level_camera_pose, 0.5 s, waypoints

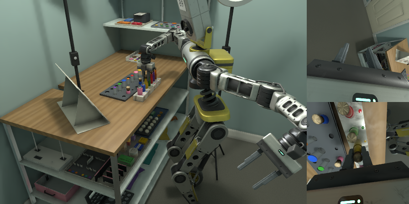R -51 697 1563, 0 100 0, 92 0 -39, 21. L 265 517 500, -71 70 -9, -50 -41 76, 50. Base. Camera 1606, 0 49 87, 100 0 0
R487674641500600500592500461021 L566629375429570491450459576050 B500500500

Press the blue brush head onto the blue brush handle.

R487673641500600500592500461033
